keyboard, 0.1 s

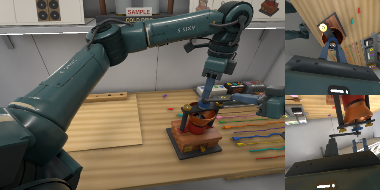R 320 271 369, -50 37 78, -84 -1 -54, 0. L 208 244 362, 0 100 0, 54 0 84, 24. Base. Head 35 35. Camera 1255, 0 58 82, 100 0 0

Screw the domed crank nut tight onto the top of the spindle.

L> f2 w1 x24
